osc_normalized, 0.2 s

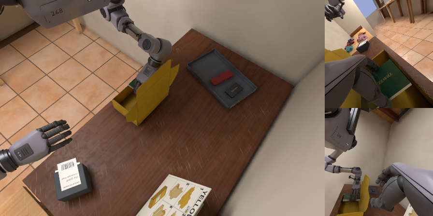R 324 -247 1148, -29 71 -64, 31 70 64, 40, tips 15 19 125, 23 75 126, 5 74 125, -13 74 122, -34 75 109. L 199 157 909, 0 0 -100, -21 98 0, 87, tips 16 3 125, 25 -99 126, 5 -98 126, -15 -97 122, -38 -94 107. Base. Camera 713 -164 1769, -36 32 -87, 60 80 5

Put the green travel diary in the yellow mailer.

[0.000, 0.000, 0.000, 0.000, 0.000, 0.000, 0.16, 0.000, 0.000, 0.000, 0.000, 0.000, 0.000, 0.000, 0.000, 0.000, 0.000, 0.000, 0.000, 0.000, 0.000, 0.000, 0.000, 0.000, 0.000, 0.000, 0.000, 0.000, -0.49, 0.000, 0.000, 0.000, 0.000, 0.000, 0.000, 0.000, 0.000, 0.000, 0.000, 0.000, 0.000, 0.000, 0.000, 0.000, 0.030, -0.058, -0.021]
